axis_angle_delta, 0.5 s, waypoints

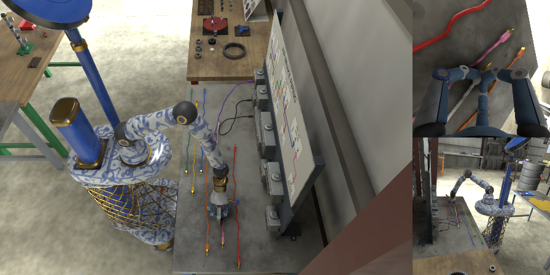R 481 -279 13, -3 -61 -79, -88 -36 31, 7, tips 0 -13 134, 7 4 129, -9 10 135. Base. Camera 475 -745 1305, -4 59 -81, 100 3 -3

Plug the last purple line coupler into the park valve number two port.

position: -1.2 1.0 0.1; rotation: -0.01 0.02 -1.00 19.1; gripper: 0.0; thumb: 0.0 0.7 -0.5; index: -0.2 -0.1 -0.1; middle: 0.7 -0.9 -0.7
base: 0.0 0.0 0.0
